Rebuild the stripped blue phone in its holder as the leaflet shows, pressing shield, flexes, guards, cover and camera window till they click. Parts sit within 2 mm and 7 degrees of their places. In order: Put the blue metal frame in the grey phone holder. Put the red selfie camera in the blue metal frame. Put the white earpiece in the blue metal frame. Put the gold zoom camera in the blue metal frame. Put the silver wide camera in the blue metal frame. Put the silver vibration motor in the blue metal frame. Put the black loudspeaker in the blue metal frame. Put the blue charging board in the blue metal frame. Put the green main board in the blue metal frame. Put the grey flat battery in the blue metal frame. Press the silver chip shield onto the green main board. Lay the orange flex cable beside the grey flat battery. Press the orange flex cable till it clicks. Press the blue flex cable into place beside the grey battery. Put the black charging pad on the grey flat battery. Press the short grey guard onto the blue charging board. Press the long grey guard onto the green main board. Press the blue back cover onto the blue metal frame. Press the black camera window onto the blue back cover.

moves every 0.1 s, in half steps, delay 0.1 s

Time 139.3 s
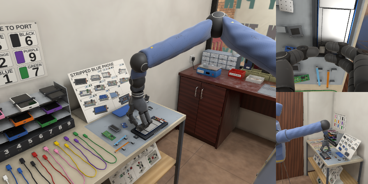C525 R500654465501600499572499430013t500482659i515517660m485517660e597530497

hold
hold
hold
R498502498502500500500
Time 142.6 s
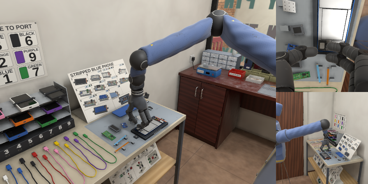C525 R500648464501600501571500430019t500479659i515520660m485520660e597526496

hold
R500498498
hold
hold
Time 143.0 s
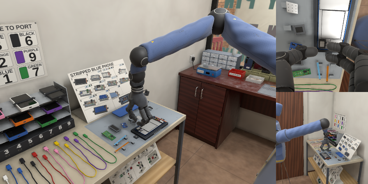C525 R500647464501600501571499430019t500479659i515520660m485520660e597526496

hold
Rt500497503i500503503m500503503
Rt500486512i500517513m500518513
Rt500457521i500543520m500543520
Rt500441515i500557515m500557515
Rt500446505i500551505m500551505
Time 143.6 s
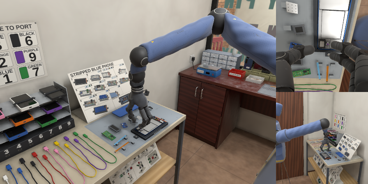C525 R500647464501600501571499430075t500452677i515548678m485549678e597526496

Rt500471498i500530498
Rt500487497i500514497m500513497
hold
Rt500497499i500502499m500502499
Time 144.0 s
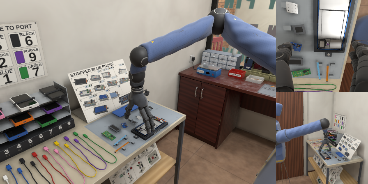C525 R500647464501600501571499430152t500410677i515589679m485589679e597526496

Rt500507500i500492500m500493500
R498498498t500512500i500488500m500488500
R496498500500502502500i500489500m500488500
R494498502t500509499i500490499m500489499
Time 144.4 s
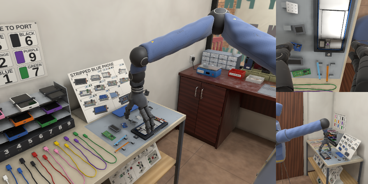C525 R499647464501600501571500430140t500418677i515580679m485580679e597526496

R492498502502504502500t500507499i500489499m500489499
R492498500502504502500t500506500i500489500m500489500
R492496500502504504500t500506500i500488500m500488500
R492496502t500507500i500488500m500487500
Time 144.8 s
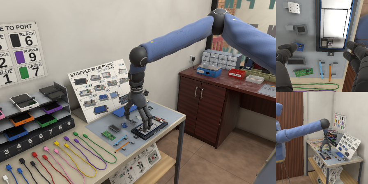C525 R498647465500600501569501428118t500426677i515567678m485567678e597526496

R492498504502504502500t500508500i500488500m500488500e500500500
R492498502502504502500t500508500i500488500m500488500
R492496502502504504500t500509500i500488500m500488500
R492498502t500509500i500488500m500488500
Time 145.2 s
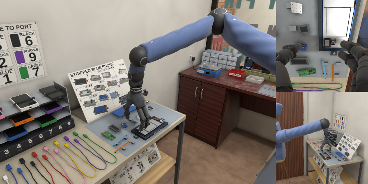C525 R496647466498600502567503426094t500436677i515553678m485552678e597526496

R492498504502504502500t500510500i500488500m500488500
R492498502502504502500t500510500i500488500m500488500
R492498502502504504500t500510500i500488500m500488500
R492498502t500511500i500488500m500488500
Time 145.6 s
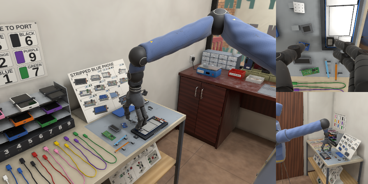C525 R494647467496600503565505424068t500448677i515538678m485537678e597527496

R492496504502504504500t500512500i500488500m500488500
R492496502t500512500i500488500m500489500
R492498502502504502500t500512500i500495500m500495500
R490498502502504502500t500513500i500495500m500496500
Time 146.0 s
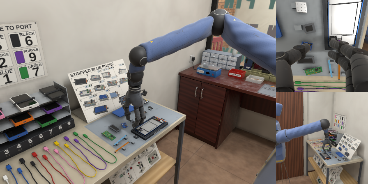C525 R492647468494600504563507423040t500462677i515524678m485524678e597527496

R490496502502504504500t500513500
R492496502t500503499i500496499m500497499
R494498502502504502500t500511496i500490497m500490497
R492498504502504502500t500504499i500498500m500498500
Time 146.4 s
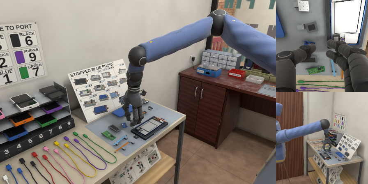C525 R490647469492600505561509421025t500473676i515520678m485521678e597527496

R490498502502504504500t500513497i500493498m500493498
R492496502502504504500t500498502i500505502m500505502
R492496502t500497502
R492498502502504502500t500495502
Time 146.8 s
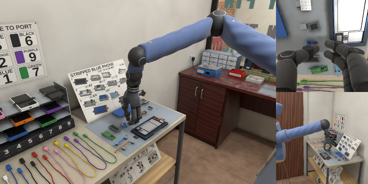C525 R489647471490599507558511420014t500481675i515517677m485517677e596528496

R492498502502504502500
R492498502502504504500i500501500
R492498504
R494498504502504502500
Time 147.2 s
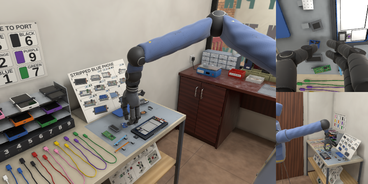C525 R487647471488599508556513418021t500478676i515521678m485521678e596529496

R492498502502504502500
R492498502502504502500
R492498502502504502500
R492496502504504504500
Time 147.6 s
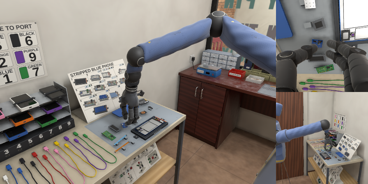C525 R485647473487599509553515417021t500478676i515521678m485521678e595529496

R492496502
R492498504502504502500
R492498502502504502500
R492498502502504502500
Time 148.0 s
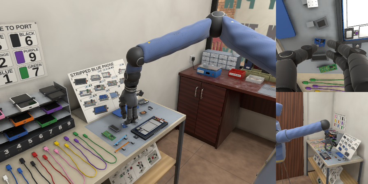C525 R483647474485598511551517416021t500478676i515521678m485521678e595529496

R492500502502502502500e494502498
R492506502502502502500e496506500
R494510500502502502500e496512502
R496514500502502502500e496516504
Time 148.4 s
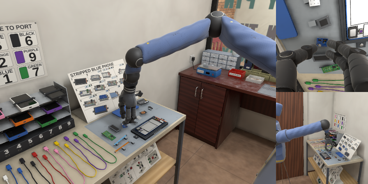C525 R481648475484598512549519415021t500478676i515521678m485521678e594530496

R498514498e496514504
R498512496e498512504
hold
R500500498
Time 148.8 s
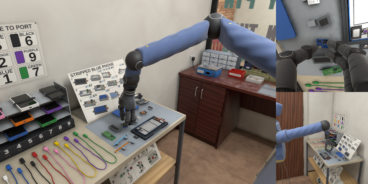C525 R481651475483598513548519415021t500478676i515521678m485521678e593531496

hold
hold
hold
R500496498498510500500t500502499i500497499m500498499
R500496498496520502500t500511496i500490497m500490497
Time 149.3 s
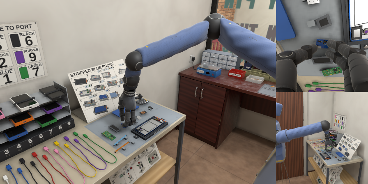C525 R481651475484598513546519413020t500478676i515521678m485521678e593532496

R498498498492536504500t500503499i500497499m500497499
R498498498490552504500t500511496i500491497m500491497
R498498500490562504500t500497503i500502502m500502502e496526506
R498498500490564508500t500503500i500497500m500497500
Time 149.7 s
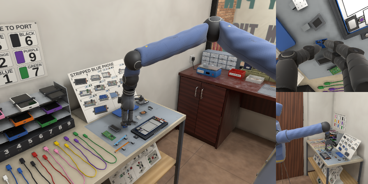C525 R481651475485598511513513402004t500487674i515513676m485513676e593536497

R498498500490566510500t500494503i500504502m500504502e506526510
R500498498490566510500
R498496498492568512500e502504502
R498498498494568512500e500486496
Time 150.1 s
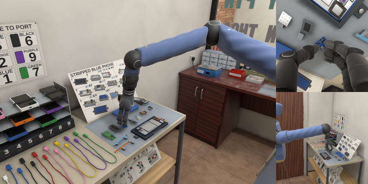C525 R481651475484598512463505407012t500482676i515516678m485516678e594539499

R498496496495566514500
R500498496495566514500
R500498498497562514500e498518504
R498498498500556512500
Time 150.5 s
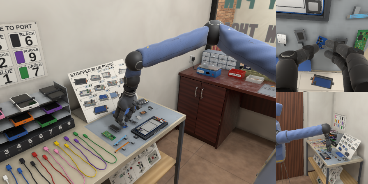C525 R480651476481597517424496435013t500481677i515516678m485517678e594540499

R498496498502540508500
R498498498502524506500
R500498498500512502500
R502498498500504500500
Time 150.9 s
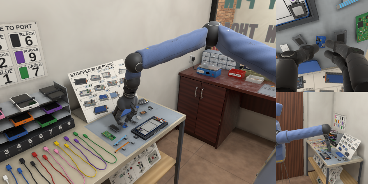C525 R480651476481596521412493453013t500481677i515517678m485517678e593541498

hold
hold
R498504498498500500500
R498510500
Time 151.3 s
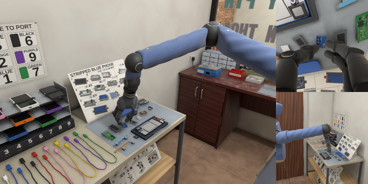C525 R480651476481596521412492453013t500481677i515517678m485517678e593541499

R500512500498500500500
R500510498
R500506496
R500504496
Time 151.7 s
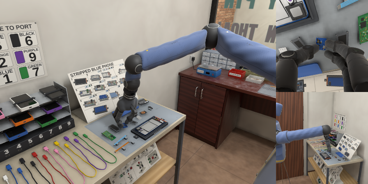C525 R480654476481596520412492453013t500481677i515517678m485517678e593543499

hold
R500500498
hold
hold
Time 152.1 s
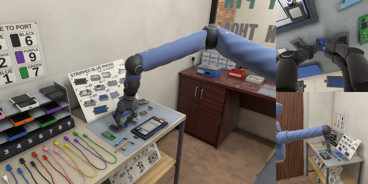C525 R480655476481596520412492453013t500481676i515517678m485517678e593544499

hold
Rt500505500i500495500m500495500
hold
Rt500505500i500495500m500495500
Rt500506500i500494500m500495500
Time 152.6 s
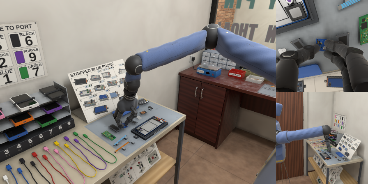C525 R480655476481596520412492453007t500484677i515514678m485513678e593543499

Rt500506500i500495500m500495500
Rt500506500i500494500m500494500
Rt500504498i500497498m500497498
Rt500504497i500496497m500496497
